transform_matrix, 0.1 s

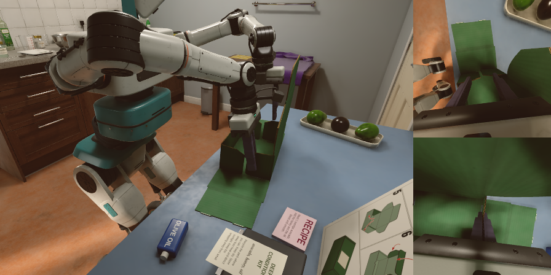R 513 -103 42, 22 0 -98, -1 -100 0, 2. L 491 129 101, 13 0 -99, 99 0 13, 64. Base. Camera 610 -674 438, -34 81 -48, 92 39 1
right matrix: 0.976 -0.009 0.216 0.513 -0.010 -1.000 -0.001 -0.103 0.216 -0.001 -0.976 0.042; gripper: 0.002
left matrix: 0.005 0.991 0.131 0.491 1.000 -0.004 -0.005 0.129 -0.004 0.131 -0.991 0.101; gripper: 0.064
base: 0.000 0.000 0.000

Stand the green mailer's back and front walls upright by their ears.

right matrix: 0.970 -0.011 0.242 0.512 -0.012 -1.000 0.003 -0.103 0.242 -0.006 -0.970 0.040; gripper: 0.000
left matrix: 0.004 0.991 0.133 0.490 1.000 -0.004 0.000 0.130 0.000 0.133 -0.991 0.094
